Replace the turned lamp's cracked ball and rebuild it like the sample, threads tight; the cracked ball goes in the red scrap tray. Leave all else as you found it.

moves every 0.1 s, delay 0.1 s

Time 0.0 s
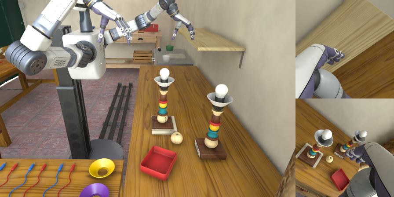C526 R469531446500600500600500500096t515488623i521606624m504606625r487607622l472604602e396542417 L556544549500600500400500500096t515512623i521394624m504394625r487393622l472396602e494528617

hold
R500497500 L500498500
R500491500e500491500 L500491500e500491500
R500483500e500483500 L500482500e500482500
R500476500e500476500 L500475500e500476499
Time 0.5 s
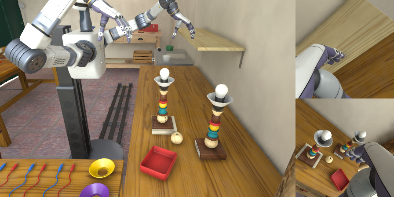C526 R469528446500600500600500500096t515488623i521606624m504606625r487607622l472604602e396539418 L556540549500600500400500501096t515512623i521394624m504394625r487393622l472396602e494525617

R500472500e499472502 L500472500e499475498
R500474500e499474501 L500475500e499476499
R500477500e500477500 L500478500e500478500
R500479500e500479500 L500479500e500478501
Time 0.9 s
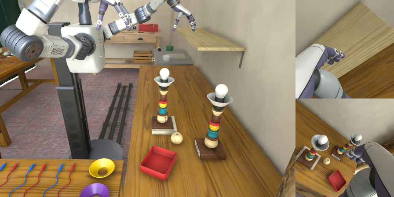C526 R469517446500600500600500500096t515488623i521606624m504606625r487607622l472604602e396528418 L556530549500600500400500501096t515512623i521394624m504394625r487393622l472396602e494515616

R500480500e500480500 L500479500e500479501
R500485500e502485498 L500484500e501482502
R500492500e502493498 Le502490502
hold
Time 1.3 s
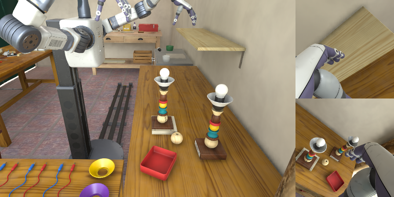C526 R469511446500600500600500500096t515488623i521606624m504606625r487607622l472604602e396522417 L555523549500600500400500500096t515512623i521394624m504394625r487393622l472396602e494508617

hold
hold
hold
hold
